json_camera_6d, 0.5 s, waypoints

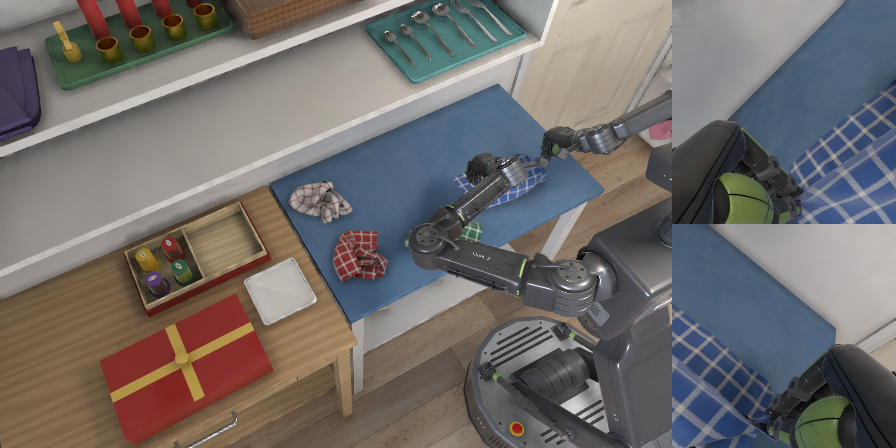R 628 -200 1646, 0 49 87, -45 -78 44, 0, tips 15 44 125, 22 53 126, 3 48 126, -12 47 122, -28 49 109. L 429 -127 1608, 2 48 88, 28 84 -47, 0, tips 14 -40 125, 22 -48 125, 4 -47 126, -12 -47 122, -27 -49 109. Base. Camera 2206, -4 -54 -84
{"right": {"position": [0.628, -0.200, 1.646], "rotation": [-0.891, 0.397, -0.220, -0.454, -0.776, 0.438], "gripper": 0.000, "thumb": [0.015, 0.044, 0.125], "index": [0.022, 0.053, 0.126], "middle": [0.003, 0.048, 0.126], "ring": [-0.012, 0.047, 0.122], "little": [-0.028, 0.049, 0.109]}, "left": {"position": [0.429, -0.127, 1.608], "rotation": [0.959, -0.258, 0.118, 0.282, 0.837, -0.468], "gripper": 0.000, "thumb": [0.014, -0.040, 0.125], "index": [0.022, -0.048, 0.125], "middle": [0.004, -0.047, 0.126], "ring": [-0.012, -0.047, 0.122], "little": [-0.027, -0.049, 0.109]}, "base": [0.000, 0.000, 0.000]}

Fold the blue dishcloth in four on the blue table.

{"right": {"position": [0.610, -0.221, 1.687], "rotation": [-0.891, 0.397, -0.220, -0.453, -0.745, 0.489], "gripper": 0.000, "thumb": [0.016, 0.059, 0.119], "index": [0.020, 0.042, 0.122], "middle": [0.005, 0.043, 0.124], "ring": [-0.012, 0.048, 0.122], "little": [-0.028, 0.050, 0.109]}, "left": {"position": [0.412, -0.148, 1.650], "rotation": [0.959, -0.259, 0.114, 0.280, 0.810, -0.516], "gripper": 0.000, "thumb": [0.017, -0.057, 0.119], "index": [0.020, -0.040, 0.122], "middle": [0.005, -0.042, 0.123], "ring": [-0.012, -0.047, 0.122], "little": [-0.027, -0.049, 0.109]}, "base": [0.000, 0.000, 0.000]}
